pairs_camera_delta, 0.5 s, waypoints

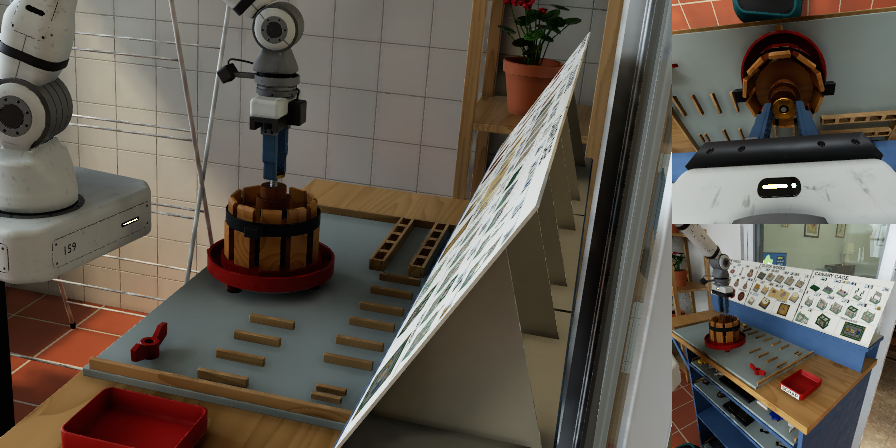R -98 -88 1443, -5 94 33, 29 -30 91, 33. Base. Camera 604, 6 -94 -33

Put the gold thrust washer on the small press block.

position x=-1 y=+11 z=+4 grip=-33 | base forward=+0 left=+0 turn_left=+0.0
